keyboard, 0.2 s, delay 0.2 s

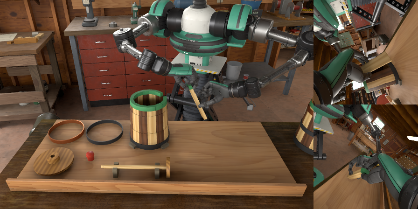R 129 432 853, 40 91 9, 88 -41 23, 9, tips 15 35 125, 21 60 127, 3 59 127, -10 40 66, -22 39 60. L 177 515 865, -87 45 -21, 24 0 -97, 28, tips 14 -24 124, 24 -67 125, 6 -67 125, -10 -43 56, -22 -42 51. Base. Camera 1440, 0 52 86, 100 1 0

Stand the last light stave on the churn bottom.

R> x9 L> z5 thumb 0 2 0 index 0 -2 0 middle 0 -2 0
